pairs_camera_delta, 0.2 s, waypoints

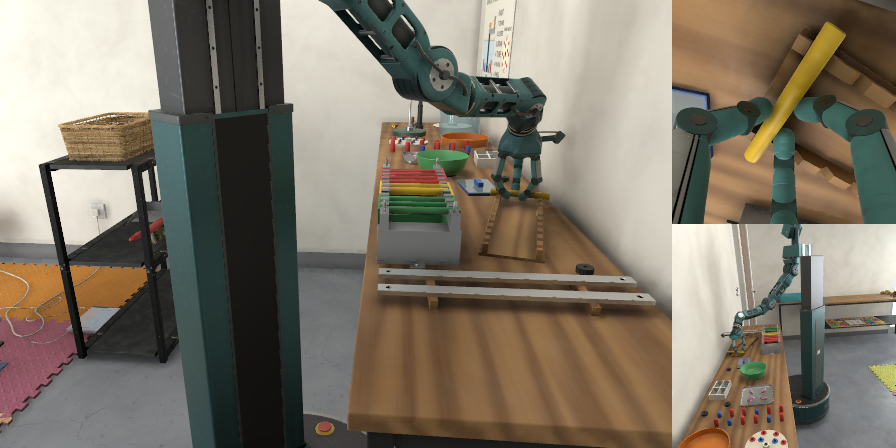R 414 -76 1173, 6 89 45, -35 44 -82, 22, tips 0 -20 153, 16 9 153, -16 9 153. Base. Camera 355, -1 -94 -33

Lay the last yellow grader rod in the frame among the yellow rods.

position x=+0 y=+0 z=+0 grip=-6 thumb thumb_x=+0 thumb_y=+4 thumb_z=-2 index index_x=-4 index_y=-2 index_z=-2 middle middle_x=+4 middle_y=-2 middle_z=-2 | base forward=+0 left=+0 turn_left=+0.0
